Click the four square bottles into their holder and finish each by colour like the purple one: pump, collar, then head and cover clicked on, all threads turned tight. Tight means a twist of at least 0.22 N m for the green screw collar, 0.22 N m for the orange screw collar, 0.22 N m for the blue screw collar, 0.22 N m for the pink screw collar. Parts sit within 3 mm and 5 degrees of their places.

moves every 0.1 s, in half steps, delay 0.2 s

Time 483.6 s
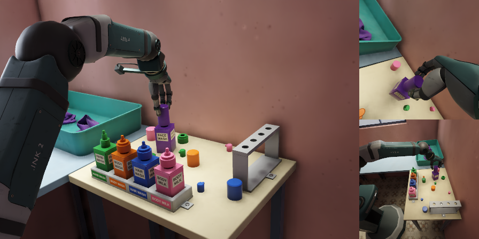C521 R480582493500600500531500595042t515518625i524575626m507575625e448519381

Rt500504500i500493500m500495500
Rt500505500i500493500m500495500
Rt500501499i500497499m500499499
Rt501508498i499495498m500497498
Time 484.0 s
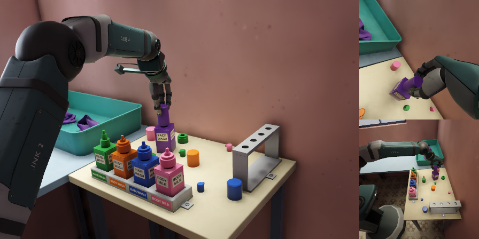C521 R480582493500600500531500595032t515521625i524567626m507569626e448519381

Rt501516496i499493497m499494497
Rt502520495i498490497m499492497
hold
Rt502518496
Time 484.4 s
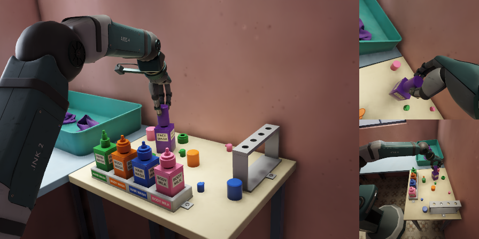C521 R480582493500600500531500595030t515522624i524566625m506568625e448519381

hold
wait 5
R500496500
R493480500500498500500
R481464500500496500500
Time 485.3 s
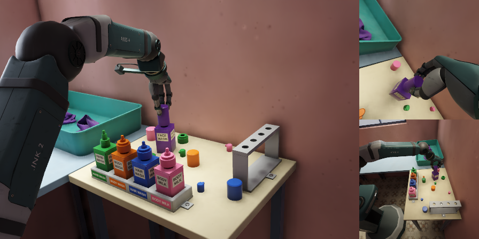C521 R480582493500600500531500595029t515523624i524566625m506568624e448519381

R467468500500494500500
R458486502500494500500
R468512501500494500500
R483526501
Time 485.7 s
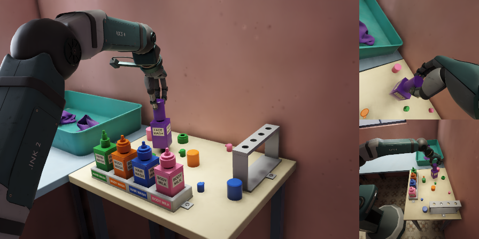C521 R477578493500600500529500596029t515523624i524566625m506568624e446518380

R494524498
R498514499
R498506499
R500502500
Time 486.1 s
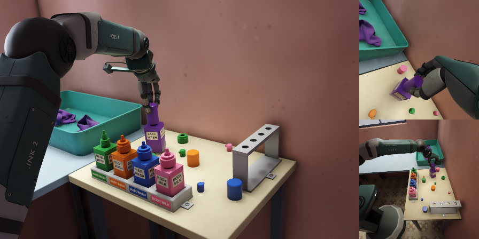C521 R471581494500600500526500597029t515523624i524566625m506568624e445517380

hold
hold
R500500500t501513497i499492498m500495499
Rt500504499i500497499m500498499
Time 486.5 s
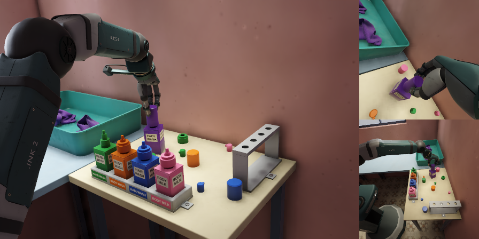C521 R471582494500600500526500597029t515523624i524566625m506568624e445517380

Rt500499500i500501500m500501500
Rt500497500i500503500m500503500
Rt500496500i500505500m500505500
Rt501488500i500516500m500513500
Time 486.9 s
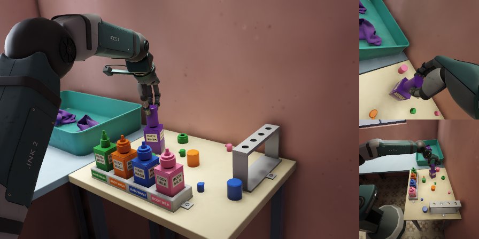C521 R471582494500600500526500597031t515522624i524567625m506569625e445517380

Rt500492500i500513500m500511500
Rt500495500i500508499m500506500
hold
hold
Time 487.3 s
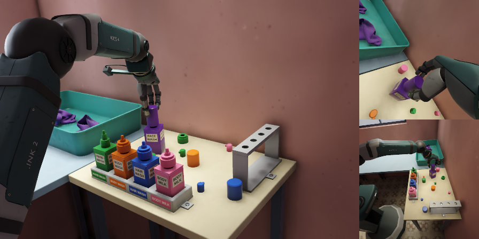C521 R471582494500600500526500597053t515513624i524580626m506580625e445517380

R500496500
R502472501
R507448504499496497500
R523446512499488490500
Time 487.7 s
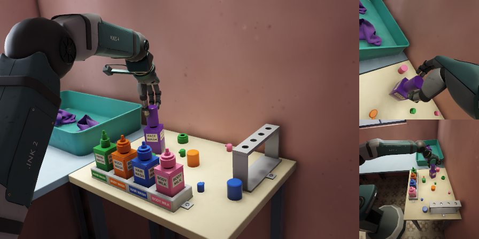C521 R471582494500600500526500597055t515512624i524582625m506581625e445517380

R537458524498480482500
R551490535495472475500
R558524542495468471500
R555552540494470472500
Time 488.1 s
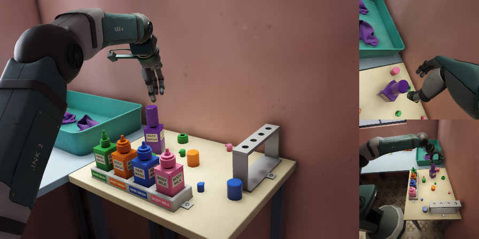C521 R477571498510599499515500599055t515512624i524582625m506581625e446520383

R547568530495474478500
R535576523498480482500
R524578515499486487500
R515578510500492493500
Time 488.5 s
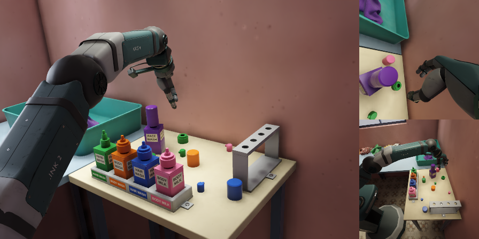C521 R488581505527596498496503600055t515512624i524582625m506581625e452534393

R510576507500496496500
R505570503499496497500
R503560502
R502540501
